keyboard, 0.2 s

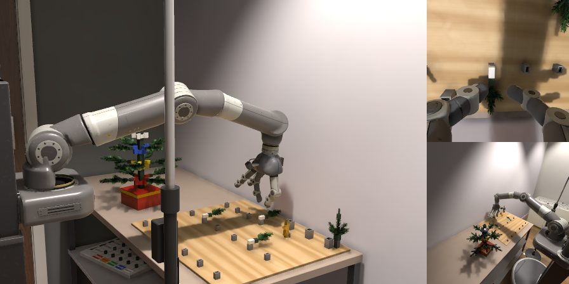R 188 572 1711, -9 99 6, -53 -10 84, 25, tips 0 -26 176, 30 125 157, 0 23 178, -30 124 157. Base. Camera 1436, 0 21 98, 100 -1 0

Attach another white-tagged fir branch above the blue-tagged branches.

> d9 f23 s1
